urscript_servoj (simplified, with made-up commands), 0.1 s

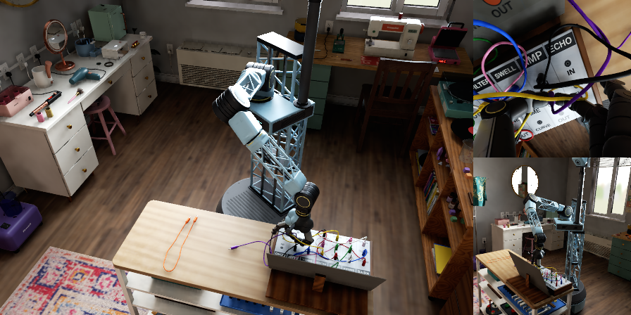R joints -33 73 50 94 107 -54 15, 355 632 80, 5 -5 -100, 17 -98 5, 5, tips 0 -16 157, 30 95 176, 0 12 160, -30 95 176. Torso joints 618. Base. Camera 1189 1318 1410, -46 -62 -63, -80 60 0
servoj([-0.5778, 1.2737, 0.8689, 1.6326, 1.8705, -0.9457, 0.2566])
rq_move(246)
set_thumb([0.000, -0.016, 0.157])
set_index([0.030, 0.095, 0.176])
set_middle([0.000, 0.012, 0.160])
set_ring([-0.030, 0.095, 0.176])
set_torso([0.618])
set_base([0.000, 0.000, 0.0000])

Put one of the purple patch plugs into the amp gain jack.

servoj([-0.5799, 1.2616, 0.8683, 1.6626, 1.8634, -0.9379, 0.2842])
rq_move(255)
set_thumb([0.000, 0.002, 0.145])
set_middle([0.000, -0.019, 0.138])
set_ring([-0.030, 0.095, 0.175])
